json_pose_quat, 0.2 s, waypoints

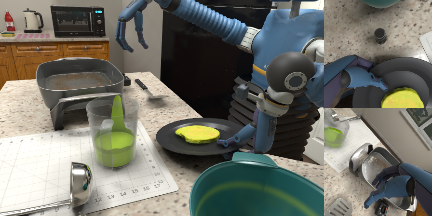R 801 55 226, -19 0 -98, 98 2 -19, 40, tips 15 14 144, 23 69 142, 6 69 142, -11 70 138. L 680 439 41, 30 -71 -64, 16 -63 76, 7, tips 14 -35 145, 24 -57 143, 5 -56 144, -10 -56 139. Camera 1023 836 371, -35 -84 -42, -93 36 4
{"right": {"position": [0.801, 0.055, 0.226], "rotation": [0.068, -0.697, -0.710, 0.069], "gripper": 0.040, "thumb": [0.015, 0.014, 0.144], "index": [0.023, 0.069, 0.142], "middle": [0.006, 0.069, 0.142], "ring": [-0.011, 0.070, 0.138]}, "left": {"position": [0.680, 0.439, 0.041], "rotation": [0.410, 0.896, 0.136, 0.103], "gripper": 0.007, "thumb": [0.014, -0.035, 0.145], "index": [0.024, -0.057, 0.143], "middle": [0.005, -0.056, 0.144], "ring": [-0.010, -0.056, 0.139]}}

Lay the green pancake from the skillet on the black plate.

{"right": {"position": [0.800, 0.055, 0.226], "index": [0.023, 0.068, 0.142], "ring": [-0.011, 0.069, 0.138]}, "left": {"position": [0.681, 0.440, 0.041], "rotation": [0.385, 0.907, 0.151, 0.079], "thumb": [0.014, -0.034, 0.145], "index": [0.024, -0.058, 0.142], "middle": [0.005, -0.057, 0.143], "ring": [-0.010, -0.056, 0.138]}}
